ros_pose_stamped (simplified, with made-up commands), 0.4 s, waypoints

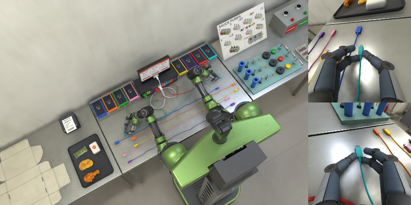R 572 -425 778, -50 -70 -52, -87 41 28, 11, tips 0 -14 146, 12 18 146, -12 10 144. L 522 383 778, -33 79 -51, 93 18 -31, 9, tips 0 14 146, 12 -18 147, -12 -6 142. Base. Camera -226 361 2608, 42 -13 -90, -48 -87 -10
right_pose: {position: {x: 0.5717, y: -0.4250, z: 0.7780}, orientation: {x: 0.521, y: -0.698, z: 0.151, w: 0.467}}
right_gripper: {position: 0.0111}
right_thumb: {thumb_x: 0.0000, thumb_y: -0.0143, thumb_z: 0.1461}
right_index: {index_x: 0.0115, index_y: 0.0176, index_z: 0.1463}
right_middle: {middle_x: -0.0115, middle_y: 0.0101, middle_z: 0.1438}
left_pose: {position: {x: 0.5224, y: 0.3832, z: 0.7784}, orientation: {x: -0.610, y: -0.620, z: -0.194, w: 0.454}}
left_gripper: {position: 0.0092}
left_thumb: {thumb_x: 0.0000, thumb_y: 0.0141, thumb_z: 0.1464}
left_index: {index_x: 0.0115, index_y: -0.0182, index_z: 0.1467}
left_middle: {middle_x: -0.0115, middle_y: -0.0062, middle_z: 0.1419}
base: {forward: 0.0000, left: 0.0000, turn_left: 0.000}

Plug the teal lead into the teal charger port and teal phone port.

right_pose: {position: {x: 0.5710, y: -0.4237, z: 0.7823}, orientation: {x: 0.524, y: -0.696, z: 0.152, w: 0.467}}
right_gripper: {position: 0.0000}
right_thumb: {thumb_x: 0.0000, thumb_y: -0.0003, thumb_z: 0.1410}
right_index: {index_x: 0.0115, index_y: 0.0175, index_z: 0.1463}
right_middle: {middle_x: -0.0115, middle_y: -0.0187, middle_z: 0.1251}
left_pose: {position: {x: 0.5228, y: 0.3828, z: 0.7832}, orientation: {x: -0.612, y: -0.618, z: -0.195, w: 0.453}}
left_gripper: {position: 0.0000}
left_thumb: {thumb_x: 0.0000, thumb_y: 0.0019, thumb_z: 0.1421}
left_index: {index_x: 0.0115, index_y: -0.0181, index_z: 0.1467}
left_middle: {middle_x: -0.0115, middle_y: 0.0186, middle_z: 0.1240}
base: {forward: 0.0001, left: 0.0000, turn_left: -0.001}
